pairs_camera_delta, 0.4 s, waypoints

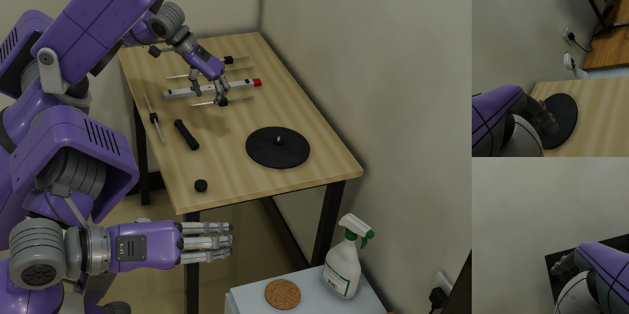R -65 109 843, 50 2 86, 86 -4 -50, 96, tips 15 -12 123, 21 106 124, 4 106 125, -13 107 122. L -72 -162 1484, 2 68 73, -93 -25 26, 37, tips 13 -21 124, 25 -73 125, 6 -72 125, -10 -40 66. Base. Camera 997, 5 -76 -65

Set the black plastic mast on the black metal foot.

R: position x=+0 y=+0 z=+0 | L: position x=-21 y=+0 z=+12 rotation rx=+3.3 ry=+20.7 rz=+13.9 grip=-2 thumb thumb_x=+1 thumb_y=-1 thumb_z=+0 index index_x=-1 index_y=+1 index_z=+0 middle middle_x=+1 middle_y=+0 middle_z=+0 ring ring_x=+0 ring_y=+0 ring_z=+0 | base forward=+0 left=+0 turn_left=+0.0
